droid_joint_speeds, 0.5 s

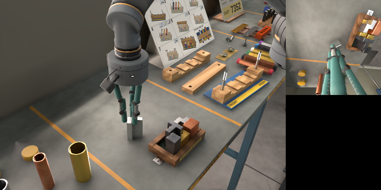R joints 2 -26 41 101 -11 43 62, 569 151 78, 0 0 -100, -76 -65 0, 19. Torso joints 818. Base. Camera 275 632 567, 38 -71 -59, -88 -47 0

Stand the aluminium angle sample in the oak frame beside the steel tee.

[0.05, -0.16, -0.39, 0.22, -0.06, 0.20, -0.57, 1.00, 0.000, 0.000, 0.000, 0.000]
